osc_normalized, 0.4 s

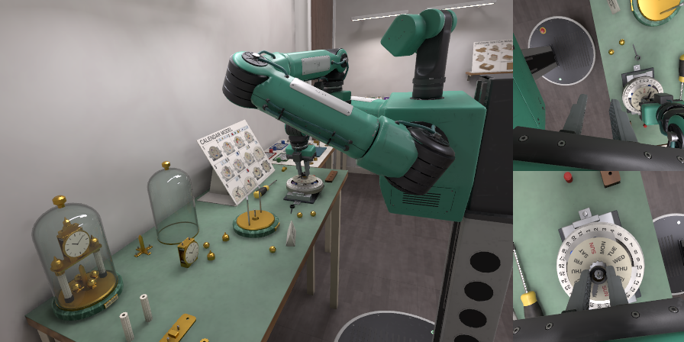R 455 -183 945, -3 -25 -97, -99 13 0, 22. L 314 -36 1161, 0 -1 -100, 92 -39 0, 32. Base. Camera 108 936 1383, 42 -84 -34, -90 -43 -7

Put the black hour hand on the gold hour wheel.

[0.002, -0.018, -0.006, 0.000, 0.000, 0.000, 1.00, 0.000, 0.000, 0.000, 0.000, 0.000, 0.000, 0.41, 0.000, 0.000, 0.000]
